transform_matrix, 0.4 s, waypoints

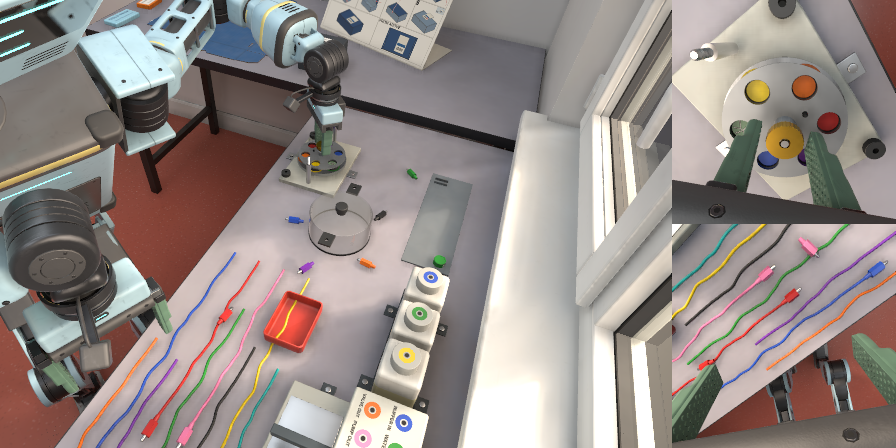R 499 9 199, 0 0 -100, 0 -100 0, 110. L 211 599 68, 0 0 -100, -93 38 0, 38. Base. Camera 858 3 732, -48 49 -73, 67 74 6
right matrix: 1.000 -0.001 0.001 0.499 -0.001 -1.000 0.000 0.009 0.001 0.000 -1.000 0.199; gripper: 0.110
left matrix: -0.378 -0.926 0.003 0.211 -0.926 0.378 -0.001 0.599 -0.001 -0.003 -1.000 0.068; gripper: 0.038
base: 0.000 0.000 0.000

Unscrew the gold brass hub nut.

right matrix: 1.000 -0.001 0.000 0.499 -0.001 -1.000 0.000 0.009 0.000 0.000 -1.000 0.199
left matrix: -0.791 -0.612 0.003 0.211 -0.612 0.791 -0.001 0.599 -0.002 -0.003 -1.000 0.068; gripper: 0.000
